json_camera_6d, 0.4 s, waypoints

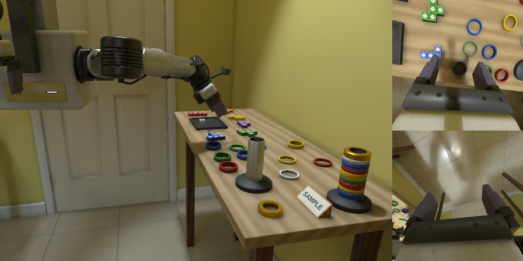R -468 -100 693, -1 95 31, -100 0 -3, 94. L 78 -76 1076, 53 76 37, 22 30 -93, 72. Base. Camera 394, 1 -95 -31
{"right": {"position": [-0.468, -0.100, 0.693], "rotation": [0.025, 0.306, -0.952, -1.000, 0.001, -0.026], "gripper": 0.094}, "left": {"position": [0.078, -0.076, 1.076], "rotation": [0.819, -0.574, 0.011, 0.223, 0.300, -0.928], "gripper": 0.072}, "base": [0.000, 0.000, 0.000]}

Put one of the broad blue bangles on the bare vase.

{"right": {"position": [-0.468, -0.100, 0.693], "rotation": [0.025, 0.306, -0.952, -1.000, 0.002, -0.026], "gripper": 0.094}, "left": {"position": [0.077, -0.039, 1.073], "rotation": [0.720, -0.604, -0.342, -0.192, 0.300, -0.935], "gripper": 0.072}, "base": [0.000, 0.000, 0.001]}
